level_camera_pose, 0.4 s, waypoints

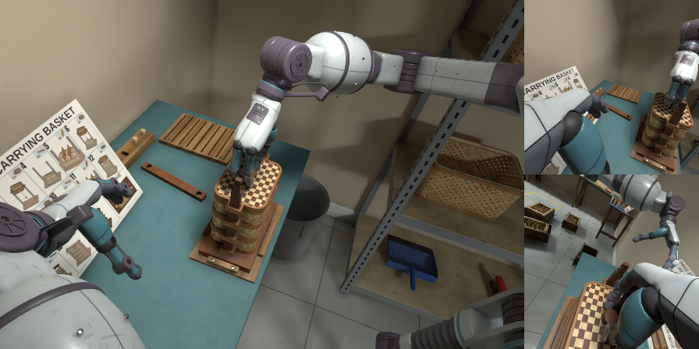R 59 566 593, 1 100 1, -54 2 -84, 20, tips 20 37 153, 34 79 155, 9 77 154. L -152 538 382, 55 81 21, 36 0 -93, 119, tips 21 26 145, 30 -142 146, 5 -143 148. Base. Camera 795, 10 69 71, 99 -15 0
R515641398501600501446502416020t500500500i500500500m500500500 L462635346555581521536500407119t500500500i500500500m500500500 B500500500

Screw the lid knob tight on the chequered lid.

R515642398500600500404500471006t503512497i499494498m500497499 L462635345555581521535500407119t501500500m500501500
